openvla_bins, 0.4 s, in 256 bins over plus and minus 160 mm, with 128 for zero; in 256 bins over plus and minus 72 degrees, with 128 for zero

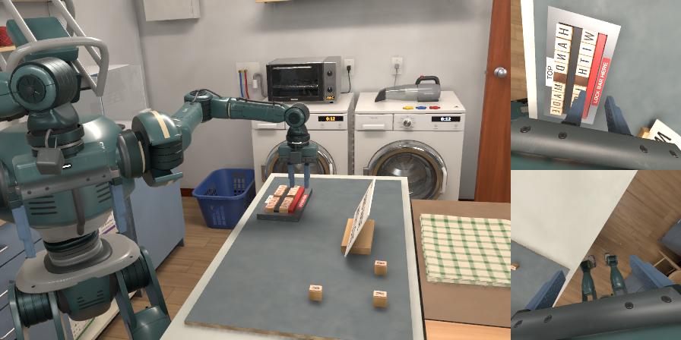R -247 90 650, 7 94 33, -87 22 -45, 110. L 132 41 1405, 6 94 33, 96 4 -29, 32. Base. Camera 1456, -7 -94 -33

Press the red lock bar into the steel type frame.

128 128 128 128 128 128 255 110 88 89 128 128 128 210 128 128 128
